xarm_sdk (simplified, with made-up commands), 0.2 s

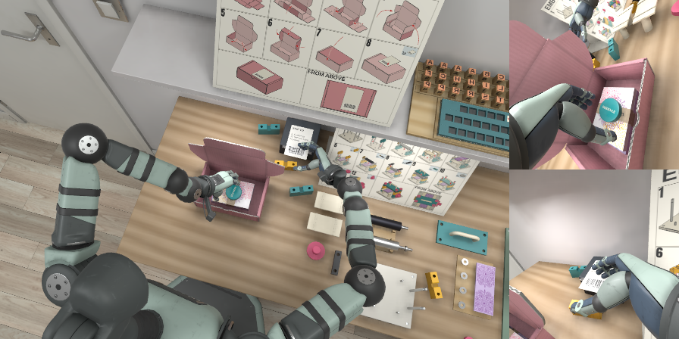R 636 -135 903, -13 86 -49, 99 14 0, 68, tips 13 -1 104, 18 80 106, 3 80 105, -11 80 102. L 452 40 870, -2 -3 -100, -89 45 0, 67, tips 13 -2 105, 17 -85 105, 3 -79 105, -10 -78 102. Base. Camera 173 -190 1980, 32 15 -94, 38 -92 -1
right.set_servo_cartesian([635.5, -134.9, 902.5, -179.6, -60.5, 97.9])
right.set_gripper_position(715)
right.move_thumb(12.6, -0.6, 104.3)
right.move_index(17.6, 79.6, 105.6)
right.move_middle(3.3, 79.8, 105.3)
right.move_ring(-10.5, 80.3, 101.9)
left.set_servo_cartesian([451.5, 40.1, 869.9, 179.9, -1.8, -116.6])
left.set_gripper_position(712)
left.move_thumb(12.7, -2.0, 104.8)
left.move_index(17.3, -85.3, 105.5)
left.move_middle(2.9, -79.0, 105.3)
left.move_ring(-10.1, -78.2, 102.0)
base.move(0.0, 0.0, 0.0)

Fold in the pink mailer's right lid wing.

right.set_servo_cartesian([635.9, -135.2, 902.0, -179.4, -60.4, 97.7])
right.set_gripper_position(710)
right.move_thumb(12.9, -0.7, 104.9)
right.move_index(17.6, 79.8, 105.5)
right.move_middle(3.3, 80.5, 105.3)
right.move_ring(-10.6, 80.1, 101.9)
left.set_servo_cartesian([448.7, 52.9, 877.3, 179.0, -3.7, -125.0])
left.set_gripper_position(726)
left.move_thumb(12.8, -1.1, 104.7)
left.move_index(17.2, -86.2, 105.7)
left.move_middle(2.9, -78.5, 105.4)
left.move_ring(-10.1, -78.5, 101.9)
base.move(0.0, 0.1, 0.0)
